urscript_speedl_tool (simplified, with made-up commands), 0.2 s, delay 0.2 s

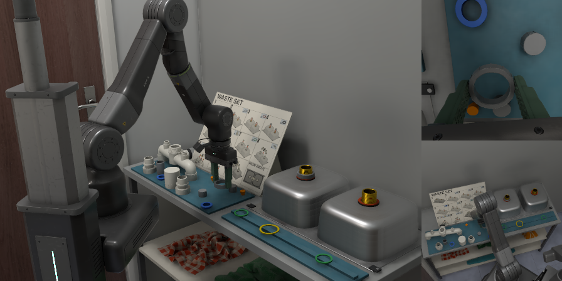R 3 716 1648, 0 100 0, -65 0 76, 53. Base. Camera 781, -2 33 95, 100 5 0

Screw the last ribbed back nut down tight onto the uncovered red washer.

speedl(in_tool([0.001, -0.237, -0.138, -0.02, -0.01, -1.17]), a=5)
rq_move(155)
set_base([0.000, 0.000, 0.00])
